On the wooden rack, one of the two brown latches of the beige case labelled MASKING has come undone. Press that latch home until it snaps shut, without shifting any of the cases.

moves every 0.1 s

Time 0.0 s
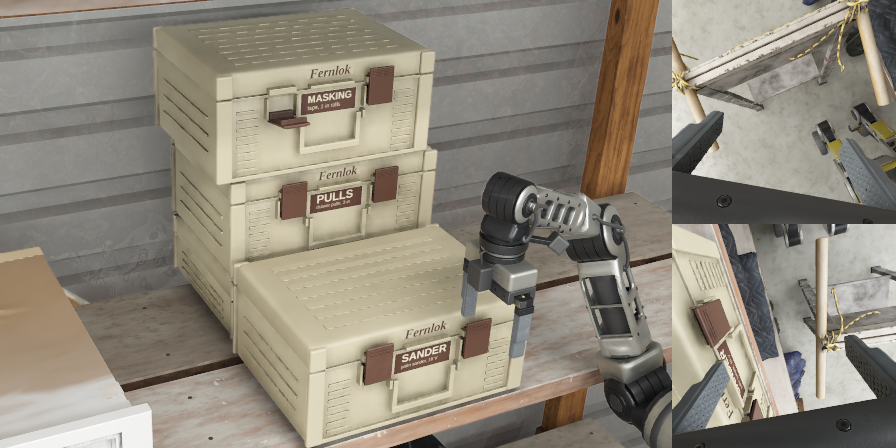C526 R566714586500600500547500411110e610694632 L620714488472596493519513597110e691704479

hold
R500498500 L500498500
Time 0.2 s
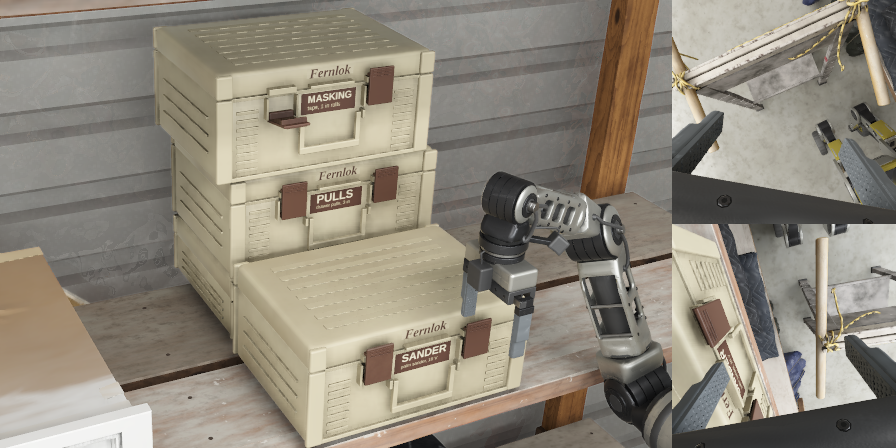C526 R566714586500600500546500411110e610694632 L620714488472596493519513597110e691704479

R500492500e500492500 L500492500e500492500
R500485500e500483501 L500484500e500484500
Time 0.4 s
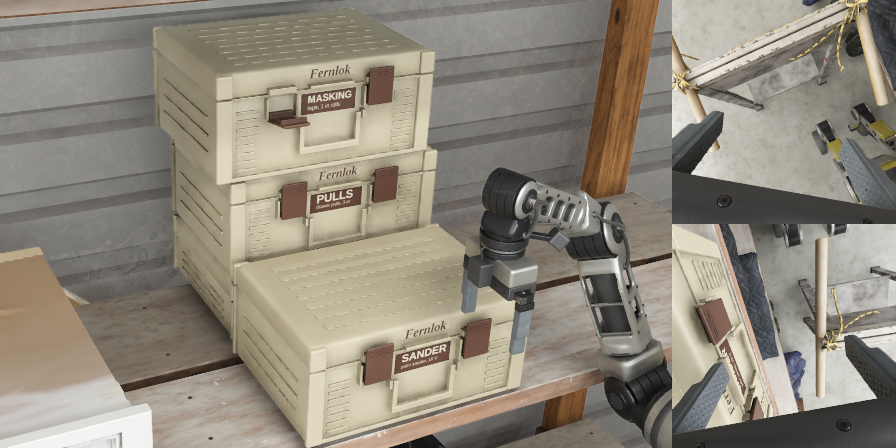C526 R566712586500600500547500411110e610693632 L619711488472596493519513597110e691703479

R500478500e500478500 L500478500e500478500
R500473500e501477496 L500474500e498477502
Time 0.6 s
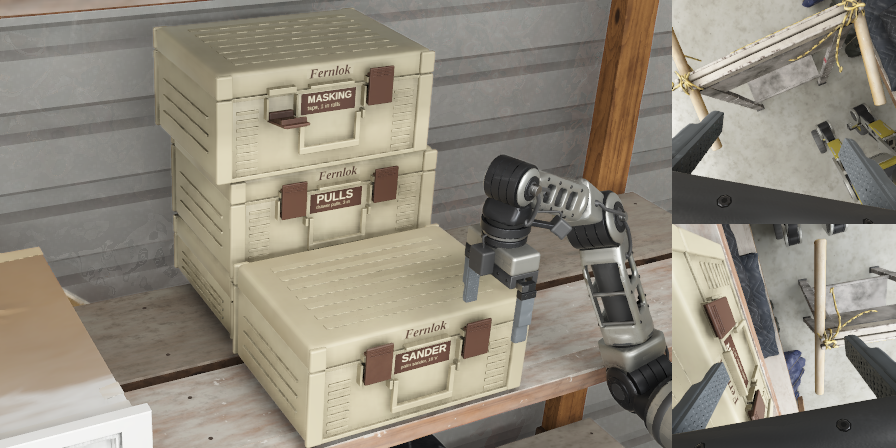C526 R566706586500600500546500411110e610688632 L620706488472596493519513597110e691698479

R500474500e502477495 L500474500e498477502
R500478500e501479499 L500478500e500479501
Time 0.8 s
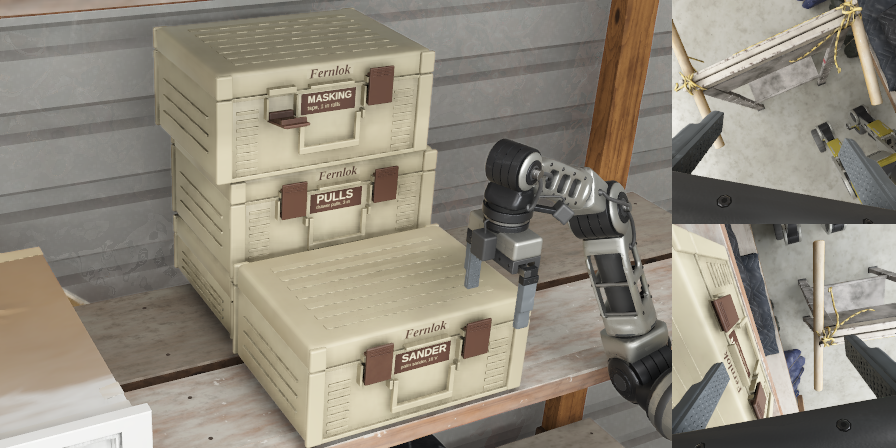C526 R566702586500600500547500411110e610683631 L620702488472596493519513597110e691693480

R500479500e501479499 L500480500e500479500
R500479500e501479499 L500479500e500479500
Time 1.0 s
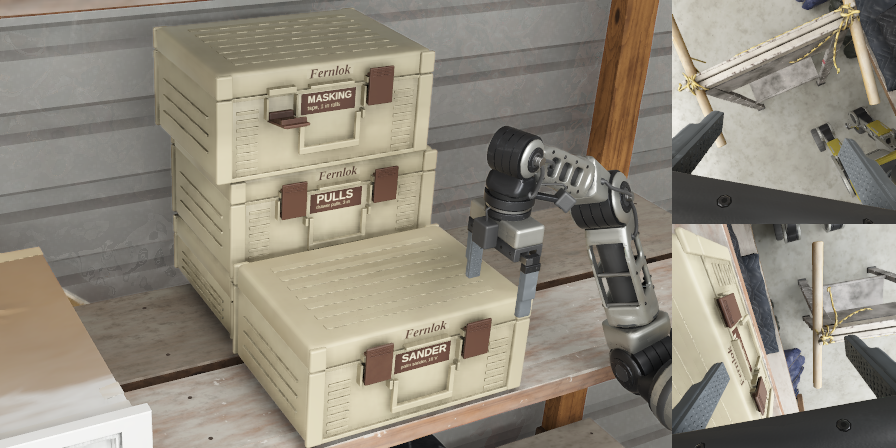C526 R566696586500600500547500411110e610679631 L620696488472596493519513597110e691689480

R500480500e500479501 L500480500e500479500
R500480500e499479501 L500480500e500479500
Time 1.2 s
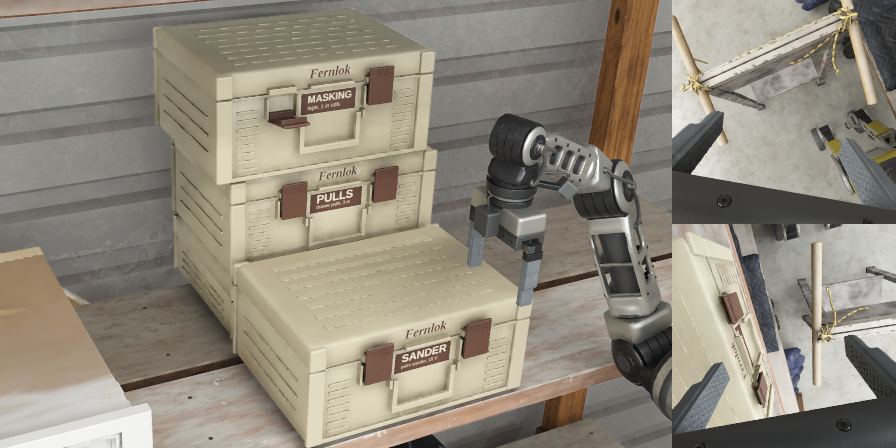C526 R566692586500600500547500411110e610674631 L620692488472596493519513597110e691684480

R500481500e497481503 L500481500e501480499
R500485500e498481506 L500485500e502482497
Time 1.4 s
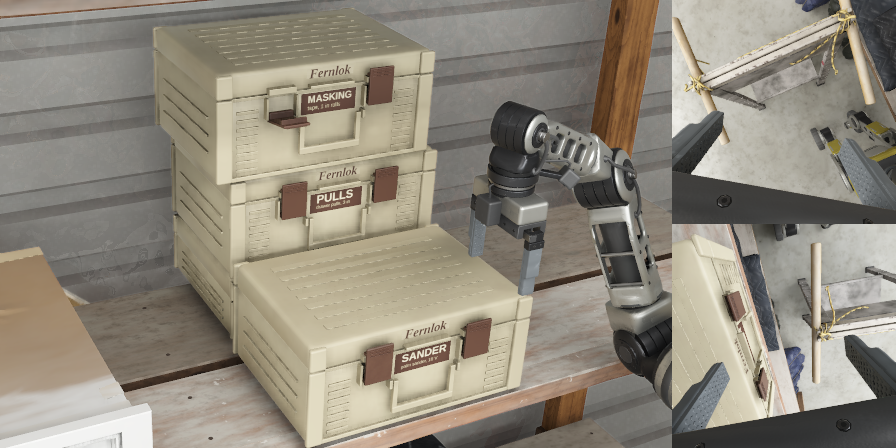C526 R566688586500600500546500411110e610670631 L620688488472596493519513597110e691680480

R500493500e499487505 L500493500e502489497
hold
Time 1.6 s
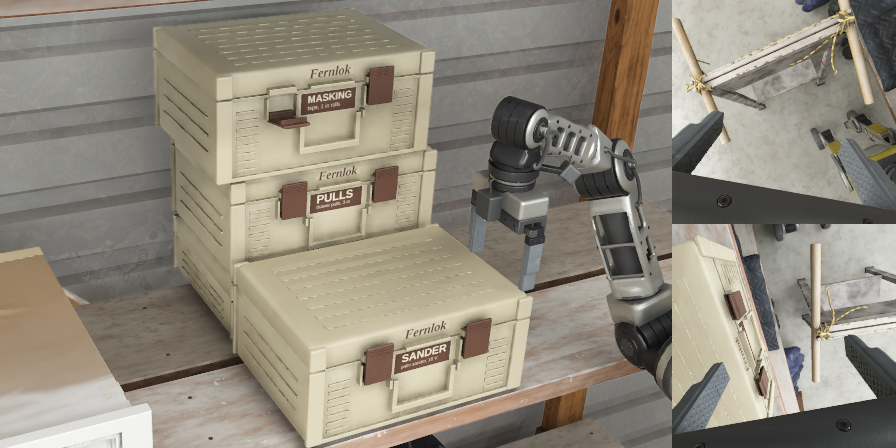C526 R566687586500600500547500411110e610666633 L620687488472596493519513597110e691677479

hold
hold
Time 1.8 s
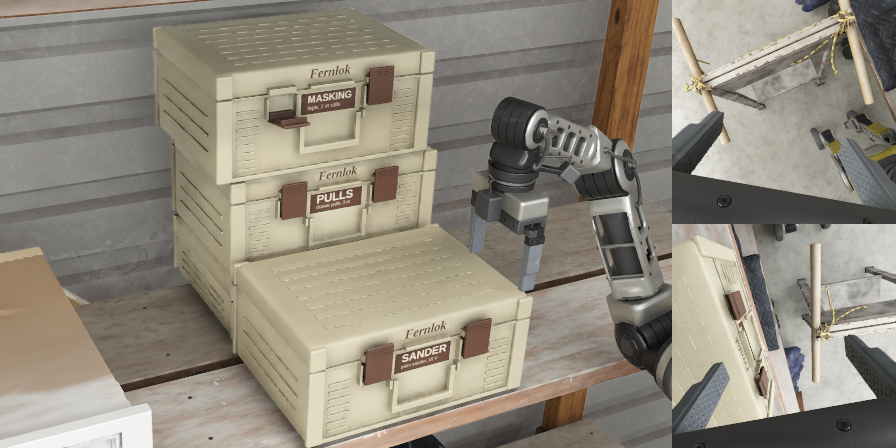C526 R566687586500600500546500411110e610667633 L619687488472596493519513597110e691677479

hold
R489495511504500507476
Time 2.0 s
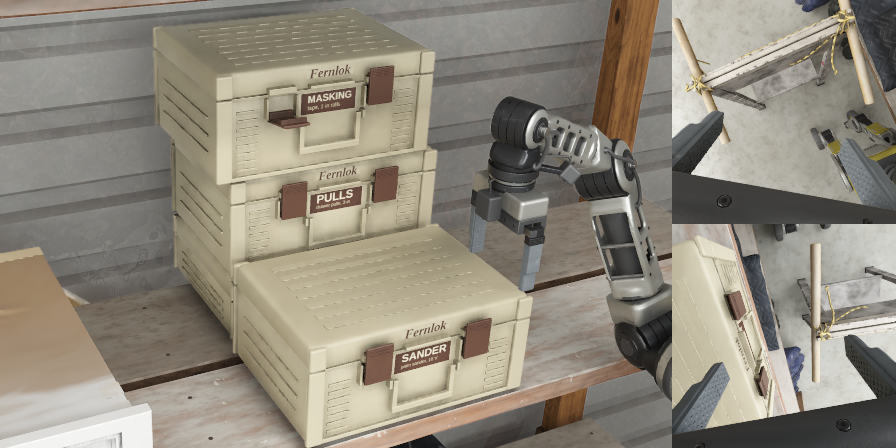C526 R566687587499600501547501411109e610667633 L620687488472596493519513597110e691677479

R478490522508501513500
R474487527509501516500e499502506
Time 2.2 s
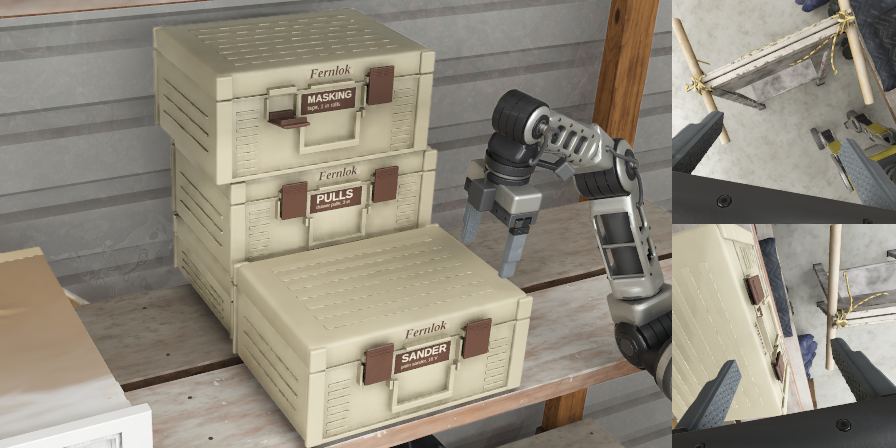C526 R560684592488599507545512411086e610666633 L620687488472596493519513597110e691677479

R475487526510501516500e495504510
R474488526510501516500e494504511
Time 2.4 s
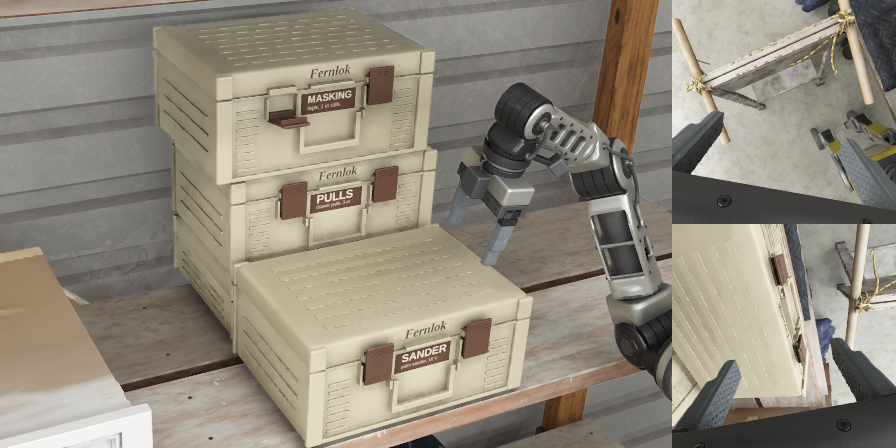C526 R555682598476596514542524413086e609667635 L620687488472596493519513597110e691677479

R474488526510501517500e495504511
R474487526509501517500e494506513
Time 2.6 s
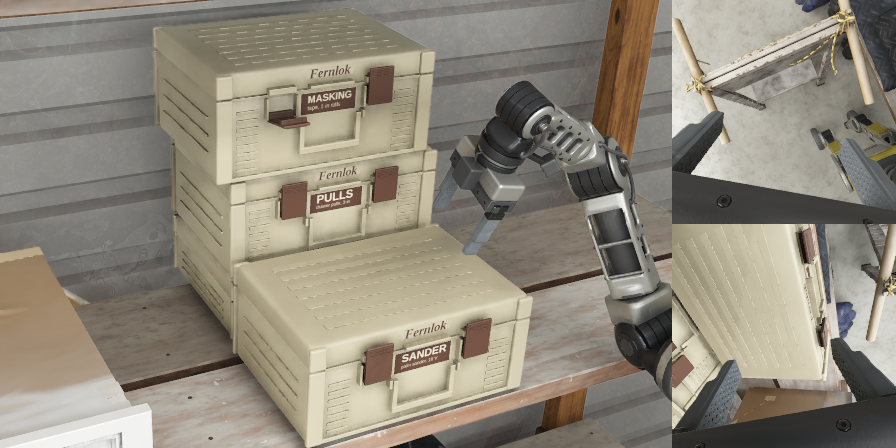C526 R549679603464591521538535414086e608668637 L620687488472596493519513597110e691677479

R475486526509502516500e493506513
R475486526510502516500e492507513
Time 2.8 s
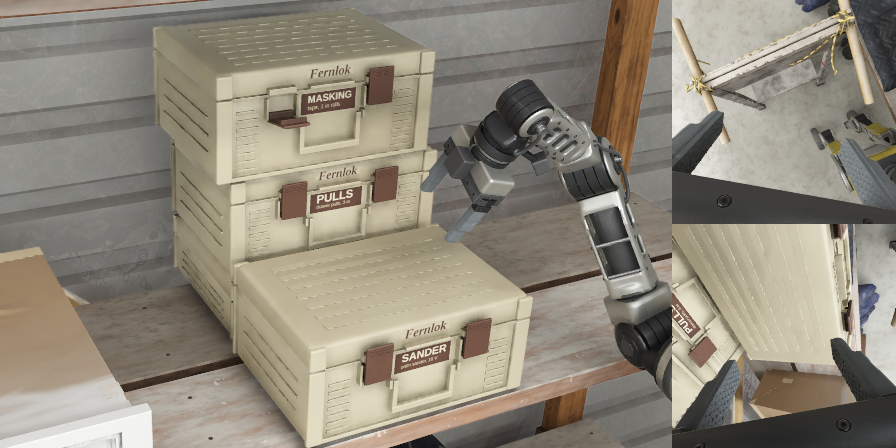C526 R544676609455585527532544416086e607669640 L620687488472596493519513597110e691677479

R475486526510501517500e492508515
R475485526510501517500e491510516
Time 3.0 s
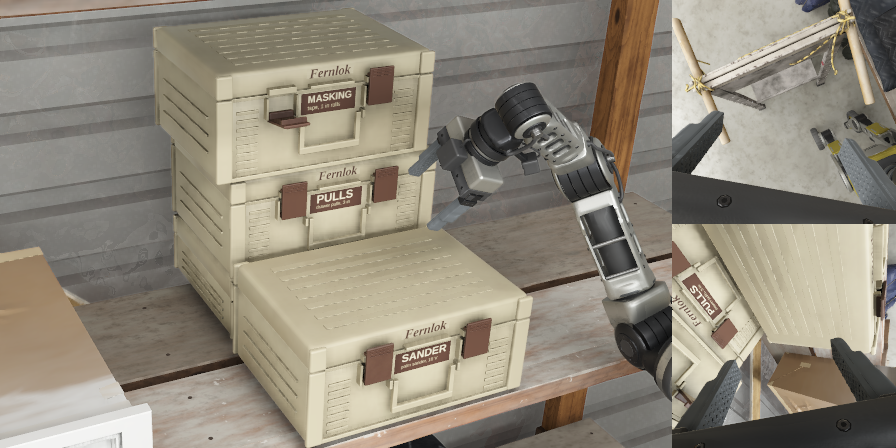C526 R539673614445576533525554420086e605671643 L620687488472596493519513597110e691677479

R475485526510501516500e493509515
R475485525509501516500e493509515
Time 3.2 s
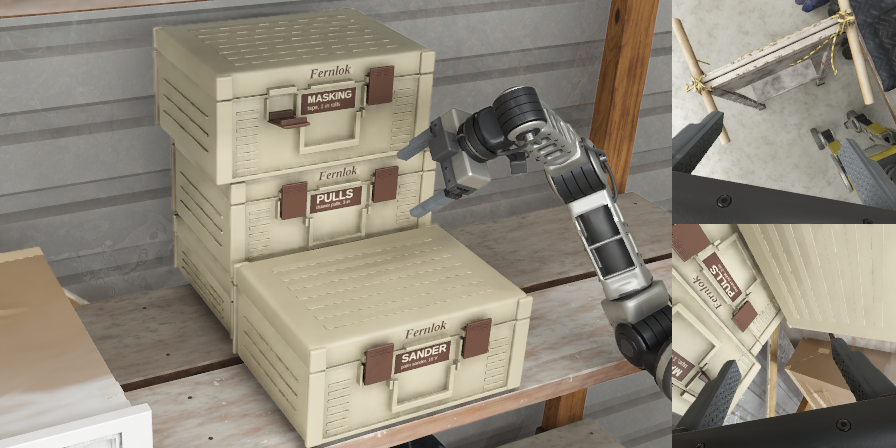C526 R533670620436567539518562424086e603673646 L620687488472596493519513597110e691677479

R476485525509501517500e494510516
R476485525510501517500e493512516
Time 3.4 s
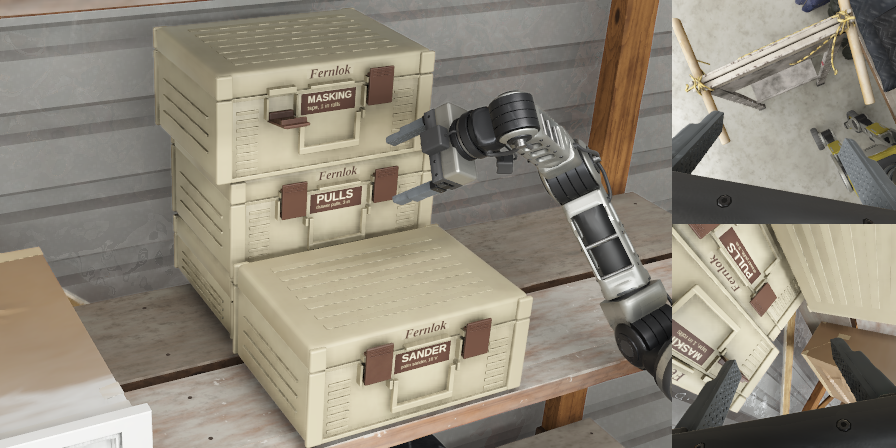C526 R528667625429555544509569428086e602675650 L620687488472596493519513597110e691677479

R477484526510502516500e495511515
R477484525509502516500
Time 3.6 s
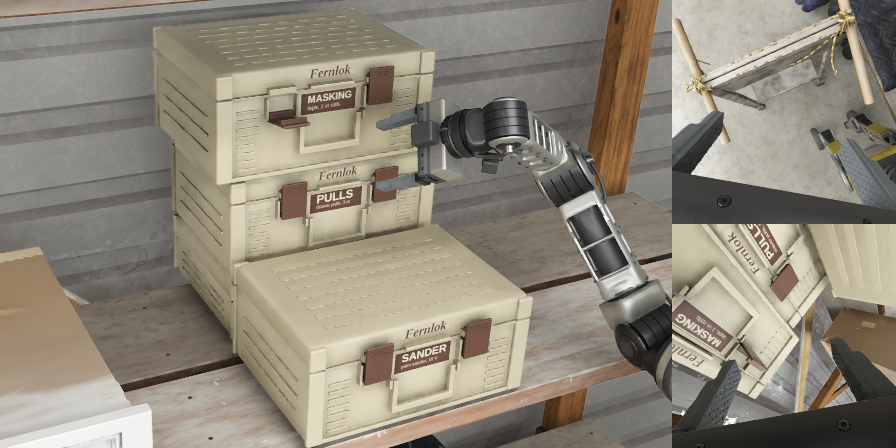C526 R523663631424543548500574433086e600678653 L619687488472596493519513597110e691677479

R479485523509501515500
R487491514506500510500
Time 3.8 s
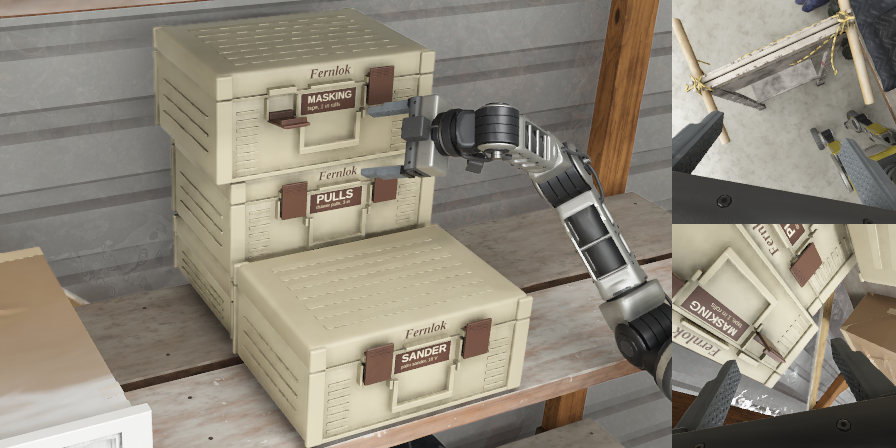C526 R519661634421534550493577437086e600679656 L619687488472596493519513597110e691677479

R495497505
hold
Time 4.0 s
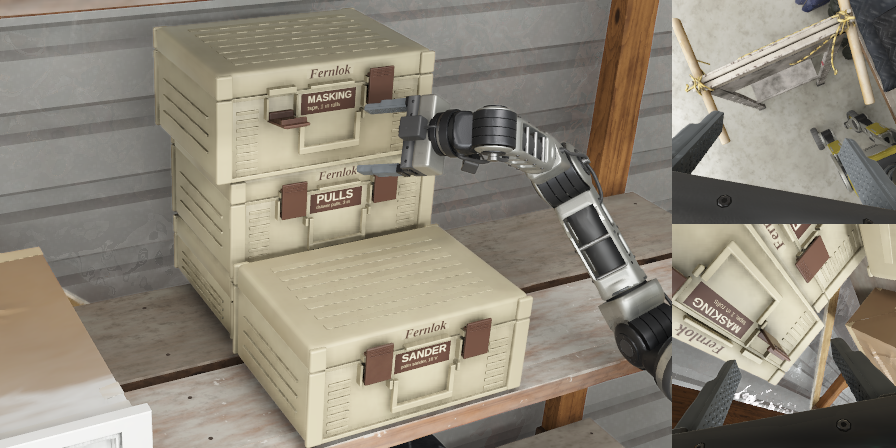C526 R518660636420531551491578438086e600680657 L619687488472596493519513597110e691677479

hold
R480497511504501505500
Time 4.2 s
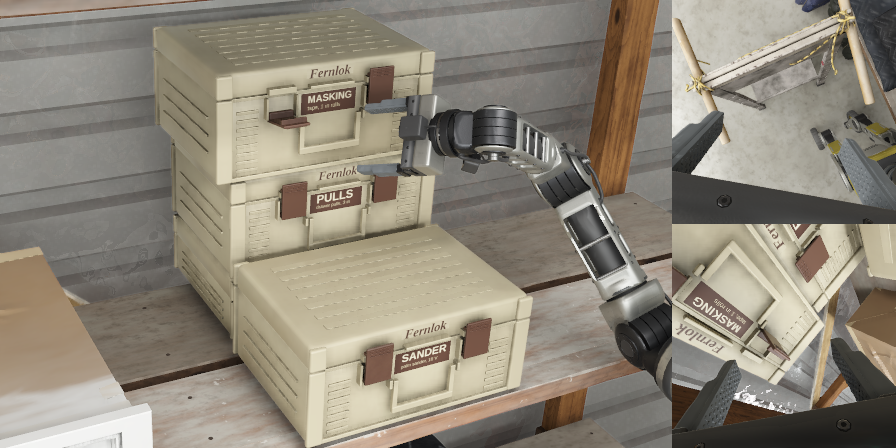C526 R518660635420531551491578438086e600680657 L620687488472596493519513597110e691677479

R460494522507501511500
R450492528509500514500
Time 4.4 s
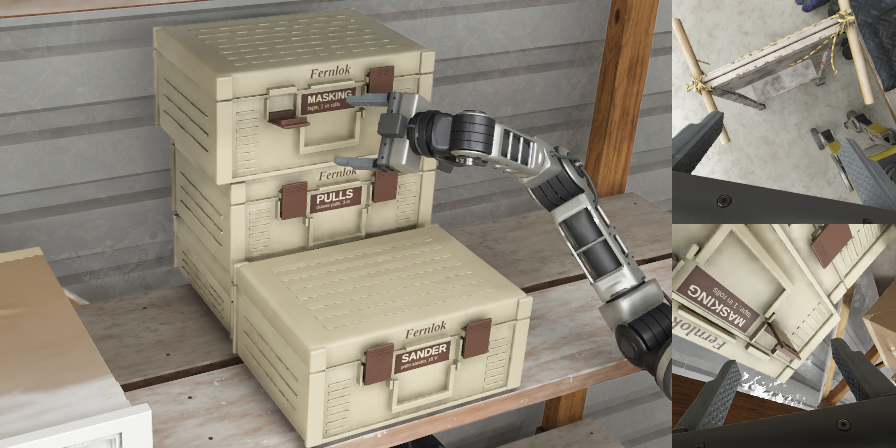C526 R507658641418519553482580443086e598682657 L620687488472596493519513597110e691677479

R454489527509500514500e484515502
R466486523509500514500e485515503
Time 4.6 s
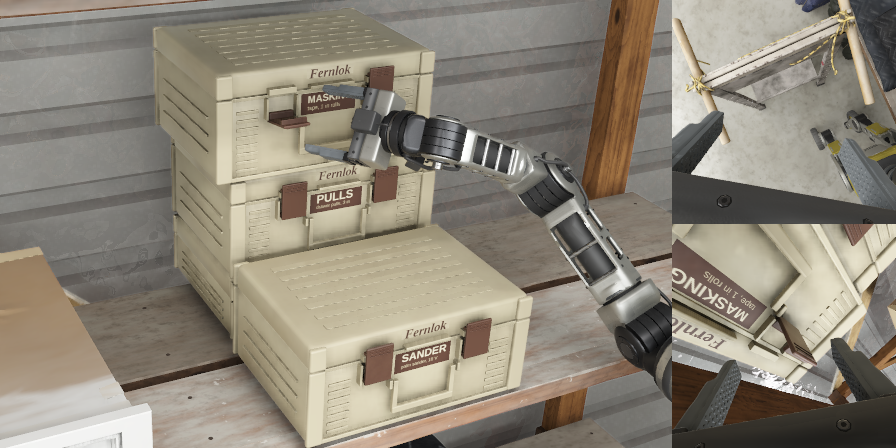C526 R498656647416507554474582449086e594685657 L619687488472596493519513597110e691677479

R479484517508500514500e489514505
R491482508501498511500e495507503
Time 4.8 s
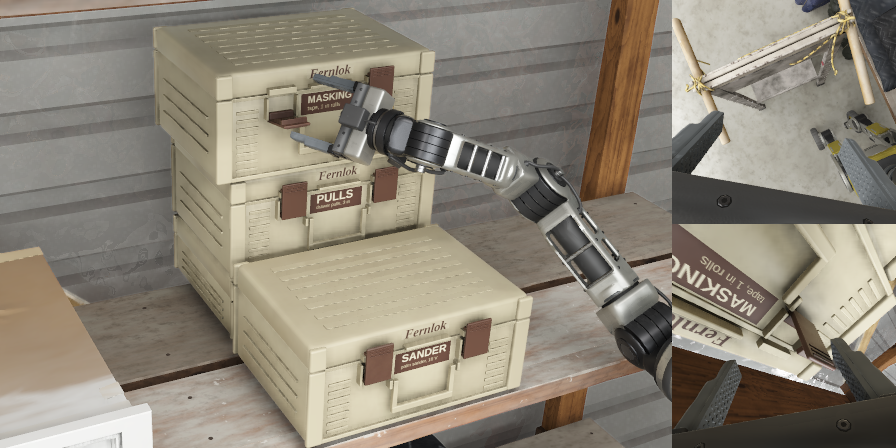C526 R494652650416496554466581453086e592688658 L619687488472596493519513597110e691677479

R498480502493496508500
R501479500488494506500
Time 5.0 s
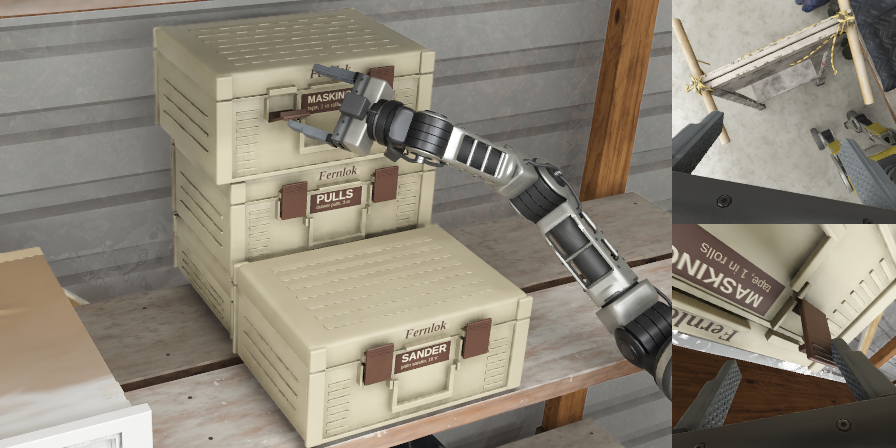C526 R494649650415496552464577448086e591688658 L619687488472596493519513597110e691677479

R500480503486493506500
R497482507485493506500
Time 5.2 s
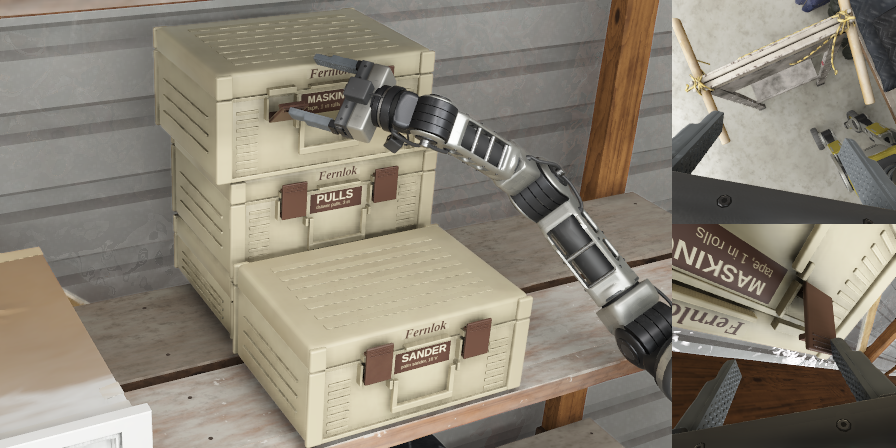C526 R494644651412498547464568436086e592687657 L620687488472596493519513597110e691677479

R495485511484493506500
R494489513484493506500
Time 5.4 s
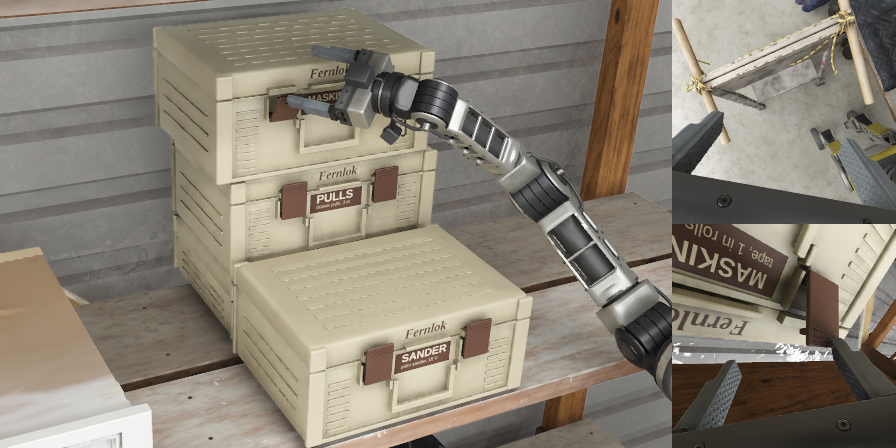C526 R493641653410500543465558426086e591687656 L619687488472596493519513597110e691677479

R493492514484493506500
R493495514483494505500
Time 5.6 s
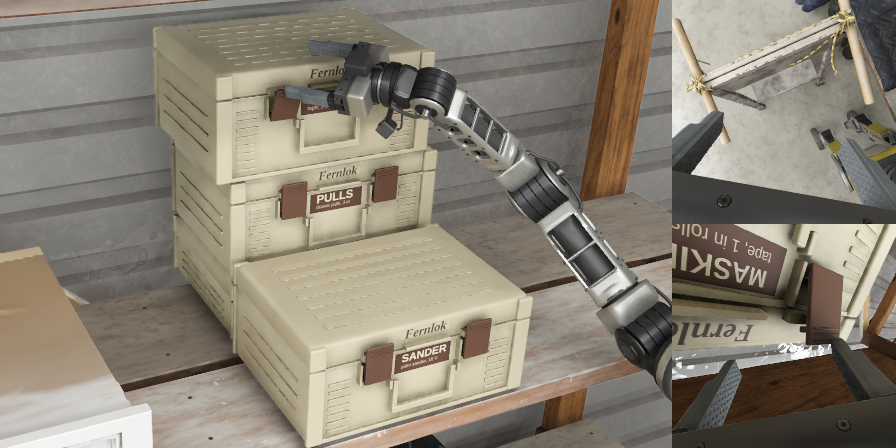C526 R491639656407501538467547418086e591687657 L620687488472596493519513597110e691677479

R493499512483494504500
R494506508485495503500
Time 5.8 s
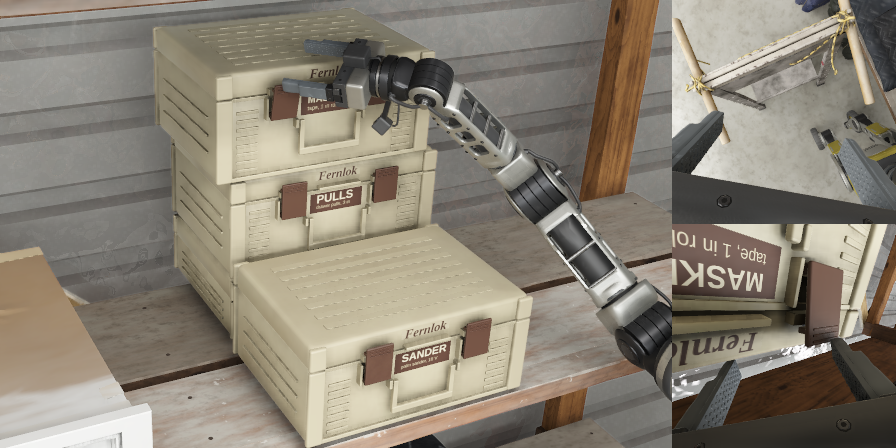C526 R490639659406503534470535412086e591688657 L620687488472596493519513597110e691677479

R495512507488496501500
R494515506491498499500
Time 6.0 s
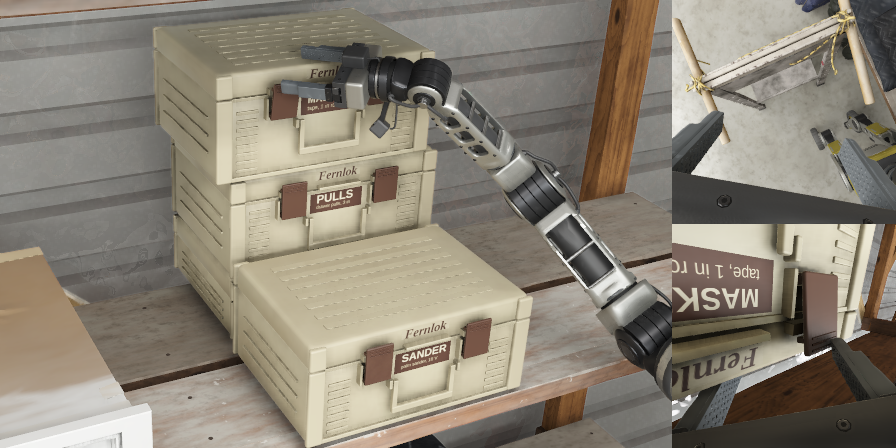C526 R489641659405504531472529409086e590689658 L620687488472596493519513597110e691677479

R495515506493500498500
R493518509494501496500
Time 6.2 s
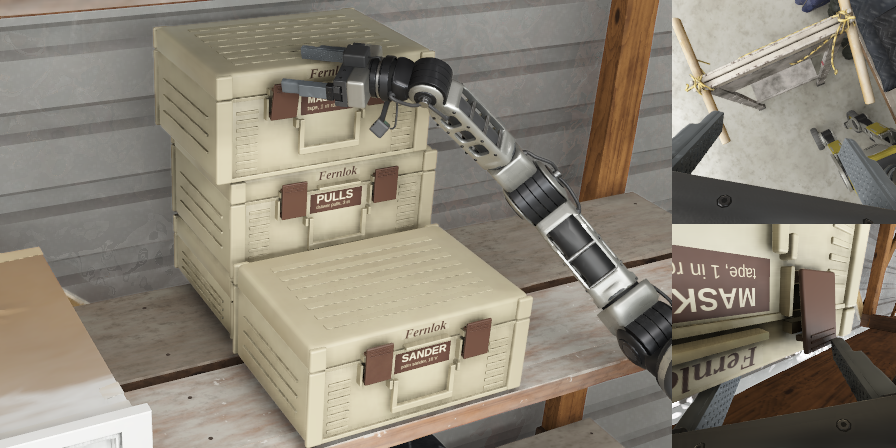C526 R489641659405504530472526408087e590690659 L620687488472596493519513597110e691677479

R493520511495501495492
R493520513
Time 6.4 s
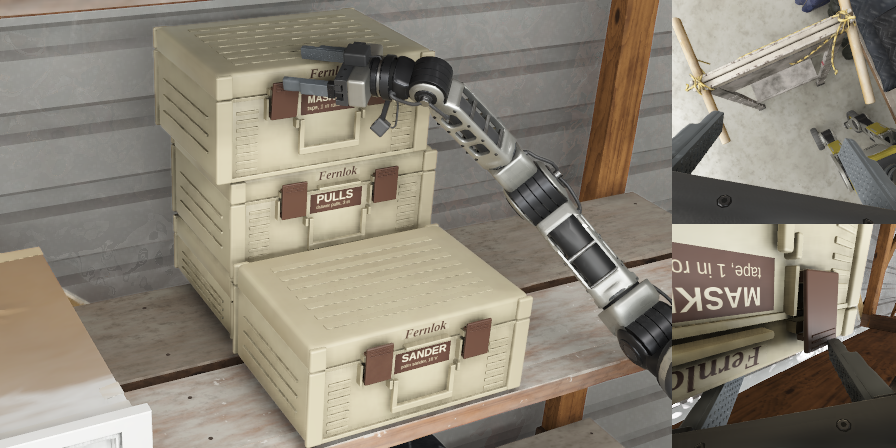C526 R490641660404504529473527408080e590690659 L621687488472596493519513597110e691677479

R493520512494501495483
R493520514
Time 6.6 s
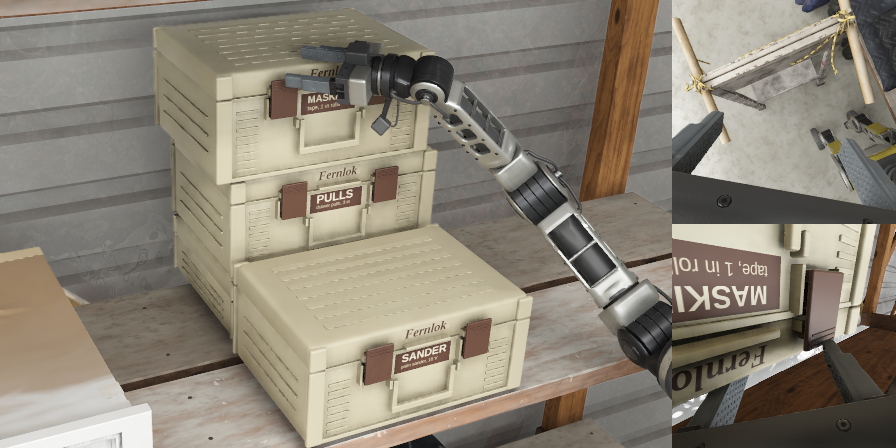C526 R490640661404503529473527408071e590690659 L621687488472596493519513597110e691677479

R492521512
hold
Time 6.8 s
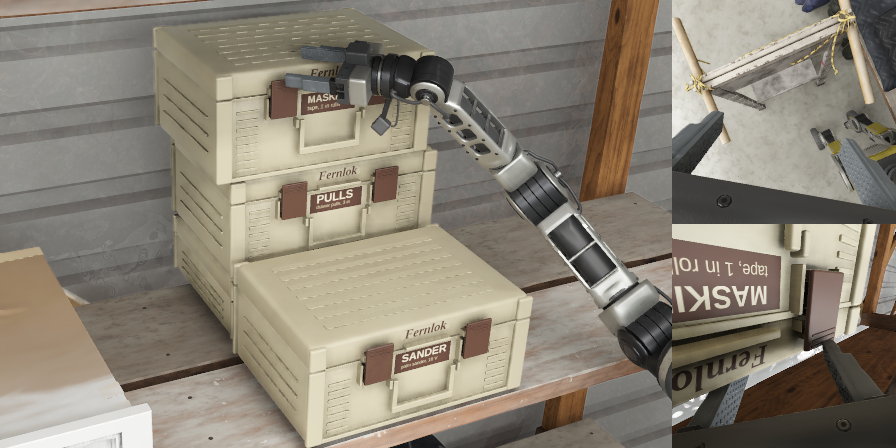C526 R490640661404503529473527408071e591690660 L620687487472596493519513597110e691677479

hold
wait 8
R495515508496502496500
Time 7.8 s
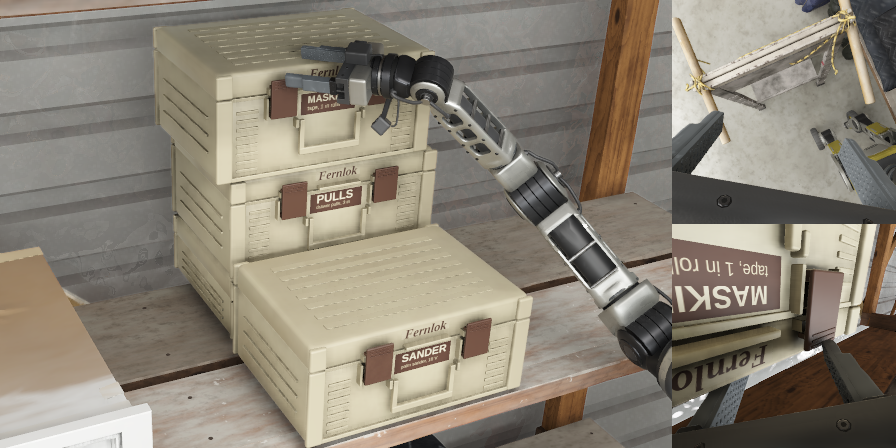C526 R490640661404503529473527407071e591690660 L620687487472596493519513597110e691677479

R497510504497501498500
R500503500499501499500
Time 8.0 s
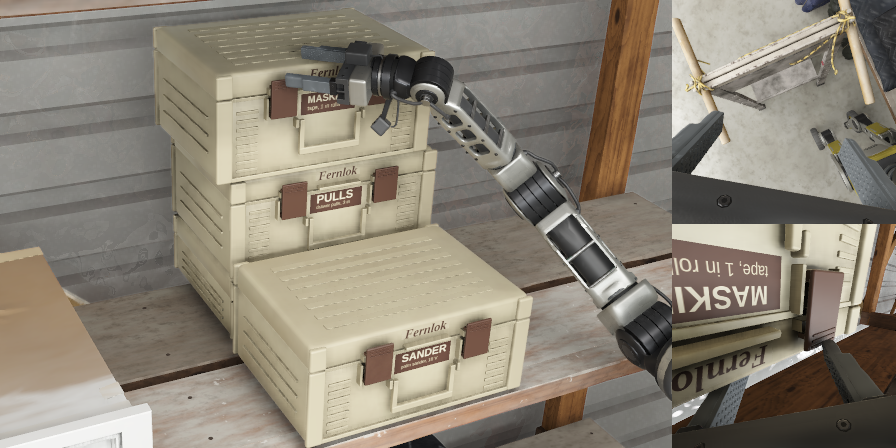C526 R490640661404503529473527408071e591690660 L620687488472596493519513597110e691677479

R502498496499500499510
R508493490499500500507
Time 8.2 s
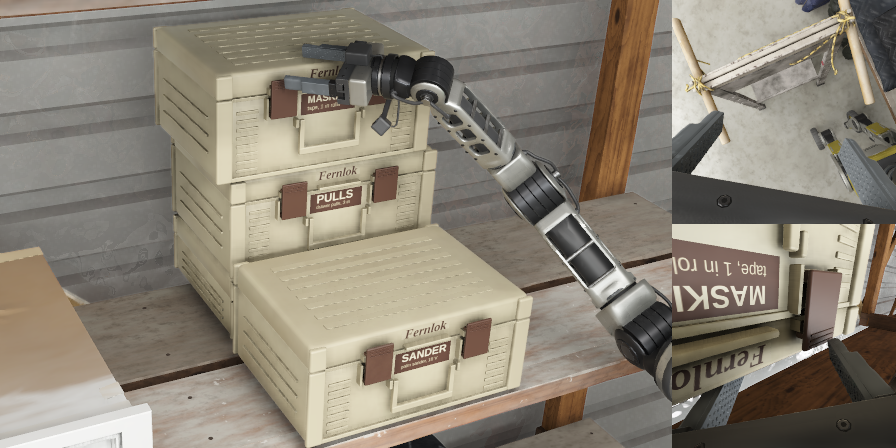C526 R490640660404503529473527407081e591690660 L619687488472596493519513597110e691677479

R515489483500500500529
R526492476500501500500
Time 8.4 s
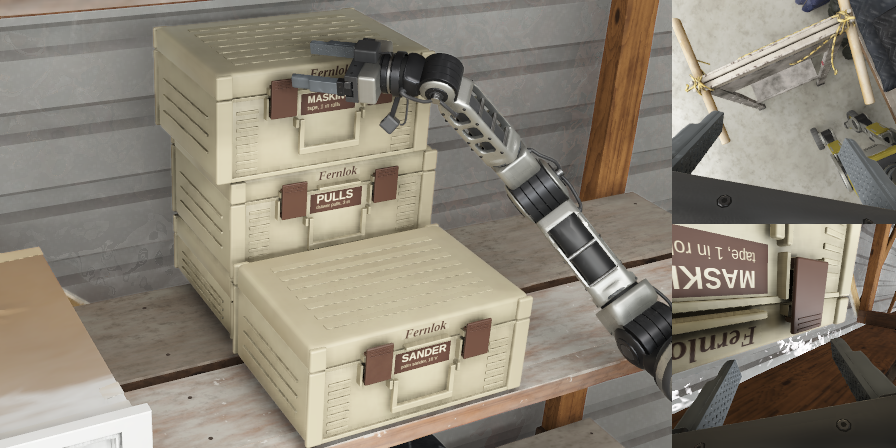C526 R494638656404503529473527408101e592689660 L620687488472596493519513597110e691677479

R536497472
R543502473 L500500500
